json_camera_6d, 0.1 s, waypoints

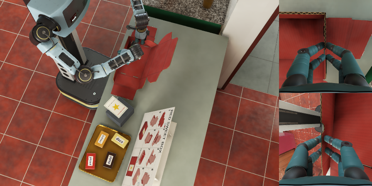R -109 -205 1812, -41 7 91, 85 39 36, 0, tips 18 -10 131, 19 3 129, -19 4 129, -19 -8 131. L 11 -322 1864, 0 35 94, 30 -89 33, 0, tips 18 6 131, 19 -8 131, -19 -6 130, -19 9 130. Base. Camera 1685, 0 -35 -94
{"right": {"position": [-0.109, -0.205, 1.812], "rotation": [0.325, -0.920, 0.218, 0.852, 0.385, 0.355], "gripper": 0.000, "thumb": [0.018, -0.010, 0.131], "index": [0.019, 0.003, 0.129], "middle": [-0.019, 0.004, 0.129], "ring": [-0.019, -0.008, 0.131]}, "left": {"position": [0.011, -0.322, 1.864], "rotation": [-0.954, -0.281, 0.108, 0.301, -0.894, 0.333], "gripper": 0.000, "thumb": [0.018, 0.006, 0.131], "index": [0.019, -0.008, 0.131], "middle": [-0.019, -0.006, 0.130], "ring": [-0.019, 0.009, 0.130]}, "base": [0.000, 0.000, 0.000]}

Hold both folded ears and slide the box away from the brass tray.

{"right": {"position": [-0.112, -0.204, 1.817], "rotation": [0.330, -0.917, 0.223, 0.845, 0.392, 0.363], "gripper": 0.000, "thumb": [0.018, 0.015, 0.116], "index": [0.019, -0.014, 0.121], "middle": [-0.019, -0.015, 0.120], "ring": [-0.019, 0.027, 0.103]}, "left": {"position": [0.000, -0.318, 1.884], "rotation": [-0.954, -0.282, 0.105, 0.301, -0.894, 0.331], "gripper": 0.001, "thumb": [0.019, -0.002, 0.127], "index": [0.019, 0.006, 0.125], "middle": [-0.019, 0.006, 0.125], "ring": [-0.019, -0.002, 0.125]}, "base": [0.000, 0.000, 0.000]}
